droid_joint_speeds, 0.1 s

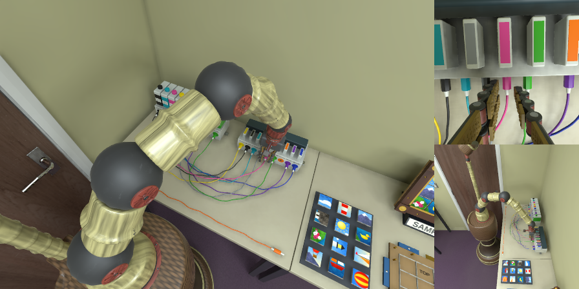R joints 22 34 29 76 4 35 -25, 658 -237 879, 9 0 -100, 1 -100 0, 24. Torso joints 267. Base. Camera 60 -254 1708, 54 25 -80, 44 -90 2

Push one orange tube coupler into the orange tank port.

[-0.08, -0.42, 0.09, 0.38, 0.03, -0.02, -0.21, 0.82, 0.000, 0.000, 0.000, 0.00]
